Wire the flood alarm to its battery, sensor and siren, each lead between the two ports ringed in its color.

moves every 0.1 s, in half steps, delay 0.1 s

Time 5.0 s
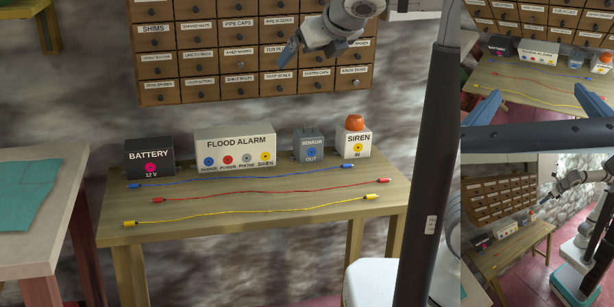C525 R535560490471565570590495542110e640528420

hold
B501500503
B502500511
B505500524
B508500540
R498500499 B510500555
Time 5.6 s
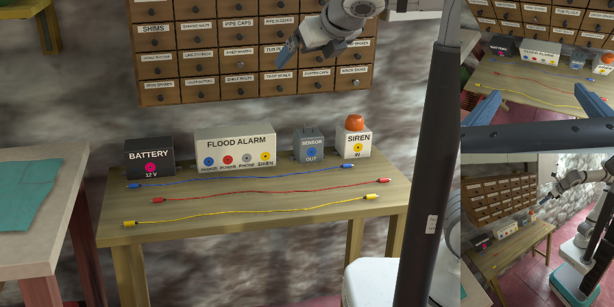C525 R532560489468565569589495546110e639528423

B512500569
B514500583
B516501594
R498500499 B517500605
B519501614
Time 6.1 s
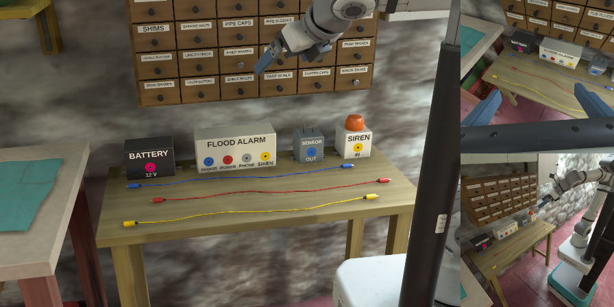C525 R518560480456565562578495562110e637528436

R497502500500498500500 B519501619
B518499621
B518501623
B519501620
B515498611
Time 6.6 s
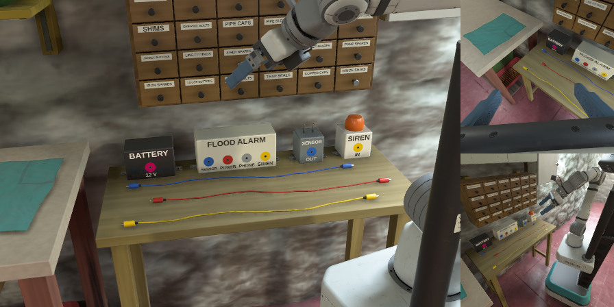C525 R501561462440566546557494582110e629528453

B515500605
B513501596
R496502502 B509497580
B508499567
B507500553
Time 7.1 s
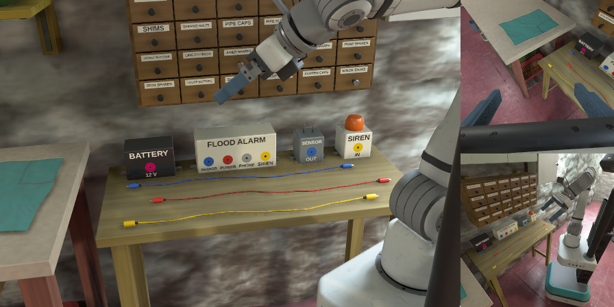C525 R496560444431565532538495593110e620528463

R496502501 B503498537
R507496502500502500500
hold
R498502501
hold
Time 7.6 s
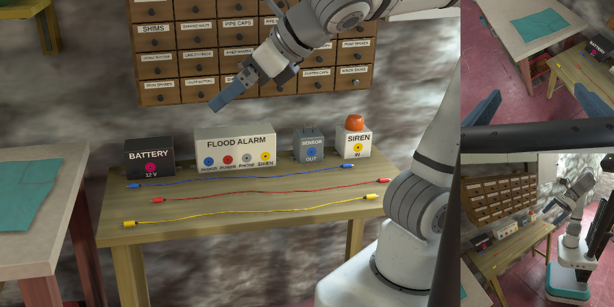C525 R494560439430565528533494594110e618528465

hold
hold
hold
B500500500
E491499
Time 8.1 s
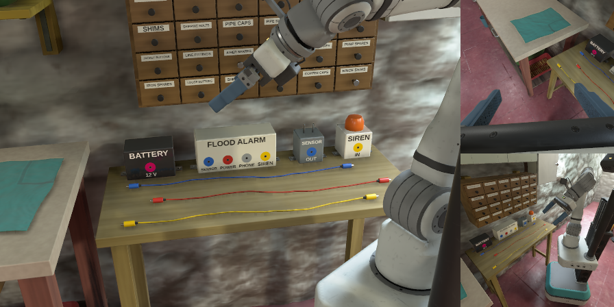C525 R494560439430565528533495594110e618528465

E468495
E436491
E402486
E375482
E359480
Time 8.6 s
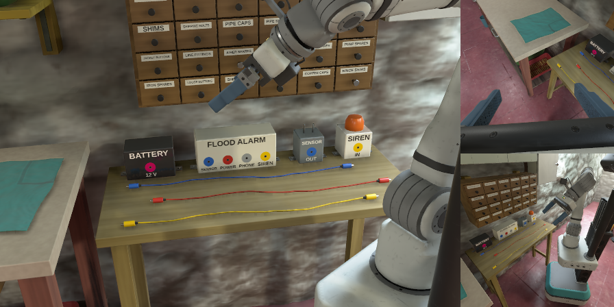C525 R494560439430565528533495594110e618528465

E357479
E370481
E395485
E431490
hold
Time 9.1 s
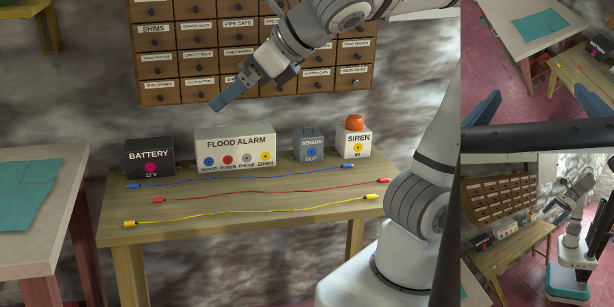C525 R494560439430565528533495594110e618528465

hold
hold
hold
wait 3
R500504500
R500512500e500512500
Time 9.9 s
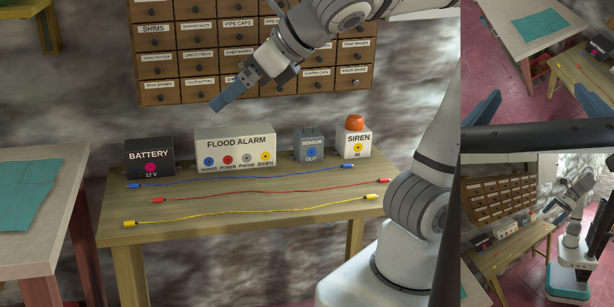C525 R494561439430565528533495594110e618528465

R500524500e500526500
R500536500e500538500
R500544500e500542500
R500554500e500544500
R500550500e500544500
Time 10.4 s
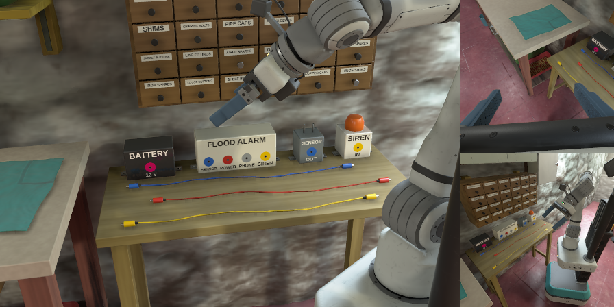C525 R494571439430565528533494594110e618537465

R500544500e500544500
R500540500e500544500
R500544500e500544500
R500544500e500544500
R500544500e500544500
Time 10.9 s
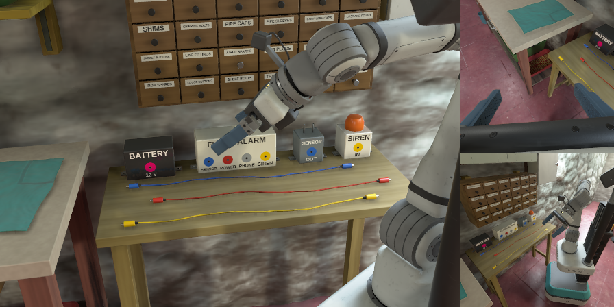C525 R494581439430565528533495594110e618548465

R500544500e500544500
R500544500e500544500
R500544500e500544500
R500542500e500544500
R500542500e500544500
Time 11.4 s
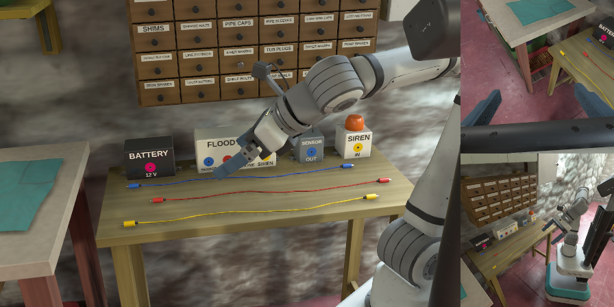C525 R494593439430565528533495594110e618560465

R500542500e500544500
R500544500e500544500
R500542500e500544500
R500540500e500544500
R500532500e500544500
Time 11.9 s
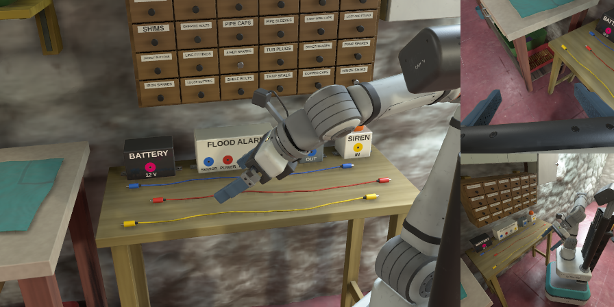C525 R494604439430565528533495594110e618571465

R500522500e500532500
hold
hold
hold
hold
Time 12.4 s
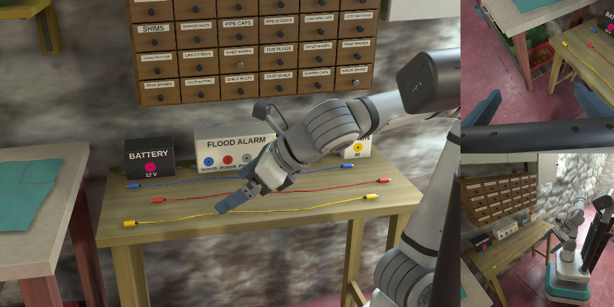C525 R494608439430565528533495594110e618575465

hold
R492506508496506501460
R483510518489512501460
R471518528483518504460
R464522537478524505460
R459526541474528506460
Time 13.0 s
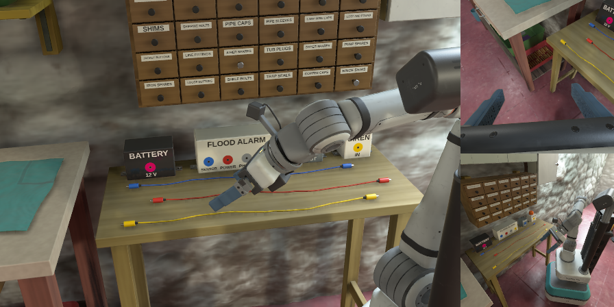C525 R490610443431567529542504591092e616574460

R458526543474528506460
R458526543474528506462
R458526543474528506500
R458526545473528508500
R460526546473528508500
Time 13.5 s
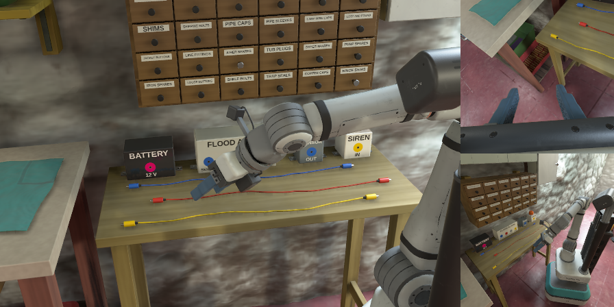C525 R480617455435570529562526574047e608572453

R460524544476530506500
R460524544476530506500
R460526544475528508500
R462526546473528508500
R462524544473528508500
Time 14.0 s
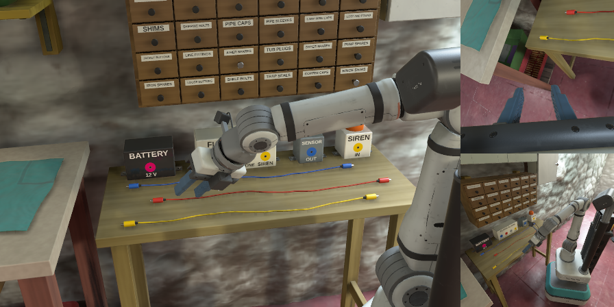C525 R469624466438573529576545547041e596570449

R460524546475528508500
R462524546475528508500
R462524546475530508500
R464524545473530508500
R464522545475528508500
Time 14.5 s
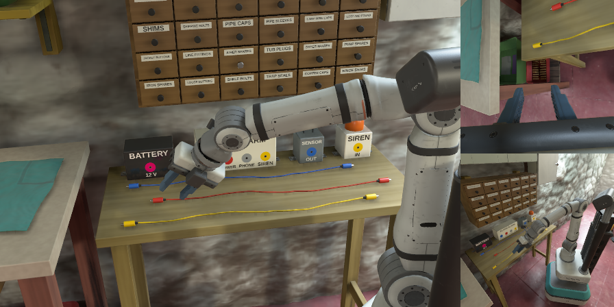C525 R459630478441576528580558514041e584570450

R464522547475528508500
R464522547475528508500
R463524549475530508500
R465522549475530508500
R466524547475528508500
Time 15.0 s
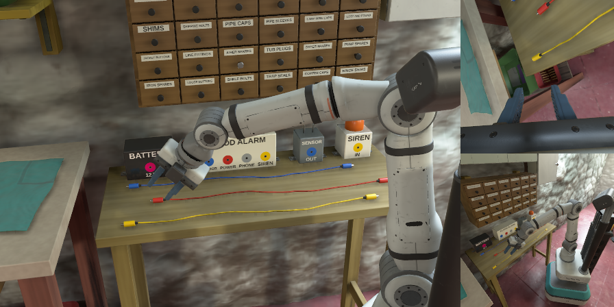C525 R449637492442578525574563475041e571571454

R468522548475528508500
R467522550475530510500
R467522550477530511500
R467522550477530509500
R470520548475528508500
